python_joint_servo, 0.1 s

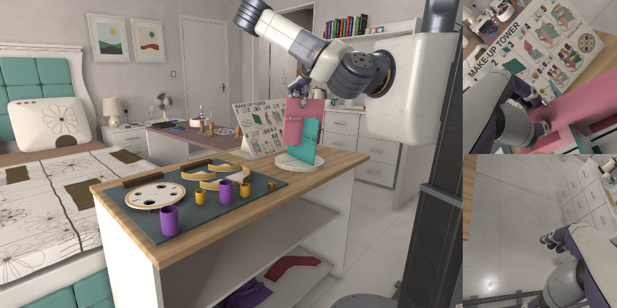R joints 109 96 -68 129 -86 92 -146, 370 -390 377, 0 0 -100, 100 0 0, 96, tips 15 -12 123, 21 106 124, 4 106 125, -13 107 122, -28 104 102. L joints -44 138 52 129 71 -65 101, 492 160 272, 4 -6 -100, -98 -19 -3, 0, tips 15 -37 124, 24 -52 125, 6 -53 125, -10 -43 56, -22 -41 51. Torso joints 695. Base. Camera -580 678 403, 94 -18 -29, -19 -98 -3
right.servo_j([1.896, 1.678, -1.187, 2.256, -1.503, 1.600, -2.556])
right.gripper.move(0.096)
right.move_thumb(0.015, -0.012, 0.123)
right.move_index(0.021, 0.106, 0.124)
right.move_middle(0.004, 0.106, 0.125)
right.move_ring(-0.013, 0.107, 0.122)
right.move_little(-0.028, 0.104, 0.102)
left.servo_j([-0.773, 2.401, 0.902, 2.253, 1.244, -1.134, 1.754])
left.gripper.move(0.000)
left.move_thumb(0.015, -0.037, 0.124)
left.move_index(0.024, -0.052, 0.125)
left.move_middle(0.006, -0.053, 0.125)
left.move_ring(-0.010, -0.043, 0.056)
left.move_little(-0.022, -0.041, 0.051)
torso.move(0.695)
base.move(0.000, 0.000, 0.000)

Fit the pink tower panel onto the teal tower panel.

right.servo_j([1.897, 1.679, -1.186, 2.257, -1.502, 1.600, -2.556])
left.servo_j([-0.825, 2.368, 0.859, 2.284, 1.133, -1.097, 1.815])
left.move_thumb(0.017, -0.050, 0.119)
left.move_index(0.022, -0.045, 0.122)
left.move_middle(0.006, -0.048, 0.122)
left.move_ring(-0.010, -0.044, 0.055)
left.move_little(-0.021, -0.041, 0.052)
